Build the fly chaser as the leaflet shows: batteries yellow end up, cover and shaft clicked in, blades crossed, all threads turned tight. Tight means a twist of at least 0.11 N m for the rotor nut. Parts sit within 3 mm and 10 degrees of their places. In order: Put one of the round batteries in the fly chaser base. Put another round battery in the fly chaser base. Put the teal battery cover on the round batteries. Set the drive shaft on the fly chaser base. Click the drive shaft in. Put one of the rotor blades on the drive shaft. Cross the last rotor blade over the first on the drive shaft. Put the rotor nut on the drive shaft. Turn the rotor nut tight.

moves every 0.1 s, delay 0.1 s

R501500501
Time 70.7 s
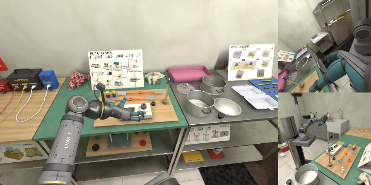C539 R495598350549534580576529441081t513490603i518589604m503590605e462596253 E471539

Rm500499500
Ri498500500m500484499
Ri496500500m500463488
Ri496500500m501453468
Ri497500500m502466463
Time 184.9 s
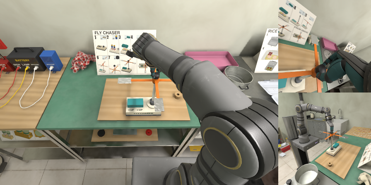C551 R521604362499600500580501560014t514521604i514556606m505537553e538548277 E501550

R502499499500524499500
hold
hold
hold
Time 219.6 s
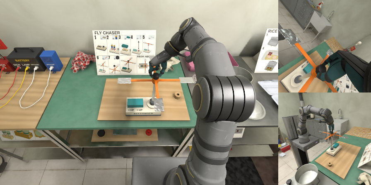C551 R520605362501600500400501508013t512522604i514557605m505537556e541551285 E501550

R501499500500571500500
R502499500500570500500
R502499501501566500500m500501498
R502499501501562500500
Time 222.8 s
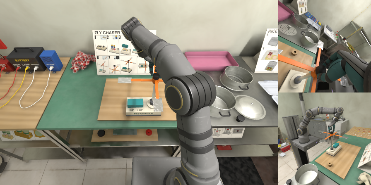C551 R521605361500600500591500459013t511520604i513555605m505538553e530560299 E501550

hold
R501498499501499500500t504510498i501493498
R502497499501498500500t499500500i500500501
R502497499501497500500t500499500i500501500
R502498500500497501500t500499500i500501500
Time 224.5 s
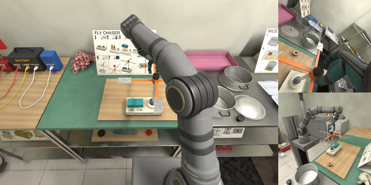C551 R521600361500600501593500464032t513509605i513570605m505536562e530559297 E501550

R501477497505491500500
R501480493507488500500
R501482490508486499500
R502482485510484499500
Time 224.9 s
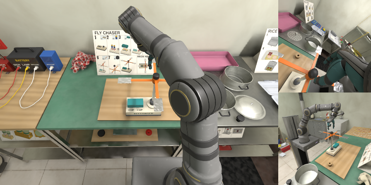C551 R521593360500600508597502476033t513508605i513570605m505536562e531554291 E501550

R502482481511482499500
R503482479512480499500
R503483478512480499500
R503485479511480499500
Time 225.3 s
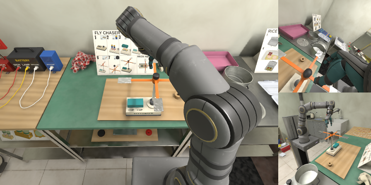C551 R522587354498598521600502498033t513508605i513570605m505536562e535548275 E501550

R503486479510482499500
R503488482509484499500
R503490485508487500500
R502493490505490500500
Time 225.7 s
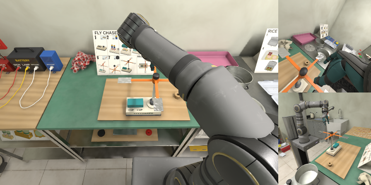C551 R522583348494595531599501517033t513508605i513570605m505536562e539546259 E501550

R501495494503493500500
R501497497
R501499499501499500500
hold
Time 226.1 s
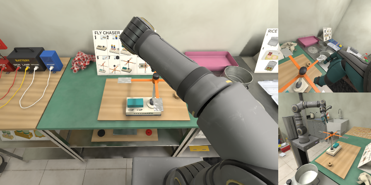C551 R522582346492594533597500523033t513508605i513570605m505536562e540546255 E501550

R501500501
hold
hold
hold
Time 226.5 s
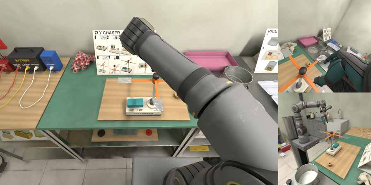C551 R522582346492594534597500523033t513508605i513570605m505536562e540546255 E501550

hold
hold
hold
hold
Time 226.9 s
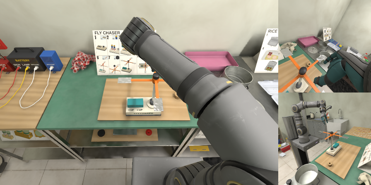C551 R522582346492594534597500523033t513508605i513570605m505536562e540546255 E501550

done
